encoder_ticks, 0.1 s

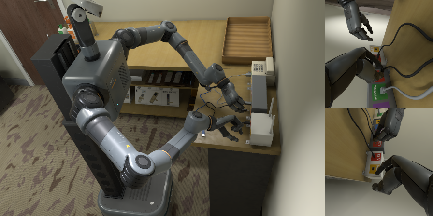R joints 57 52 -87 106 -11 -48 46, 626 -52 77, 69 -28 -66, 50 85 17, 15, tips 17 24 123, 25 68 125, 6 44 75, -13 40 67. L joints 48 65 -77 99 9 -3 12, 646 137 52, 70 -2 -71, -11 98 -15, 0, tips 16 -36 123, 25 -59 124, 6 -45 64, -13 -42 58. Torso joints 632. Base. Camera 559 -811 1002, -22 68 -70, 97 18 -14
2697,2638,1060,3256,1917,1504,2570,15,17,24,123,25,68,125,6,44,75,-13,40,67,2592,2783,1171,3169,2150,2011,2187,0,16,-36,123,25,-59,124,6,-45,64,-13,-42,58,632,0,0,2048

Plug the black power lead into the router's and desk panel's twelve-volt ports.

2697,2638,1060,3256,1917,1505,2570,15,17,25,124,25,68,125,6,44,74,-13,40,67,2603,2781,1163,3173,2161,1984,2200,0,19,-42,122,25,-53,123,6,-45,65,-14,-42,58,632,0,0,2048
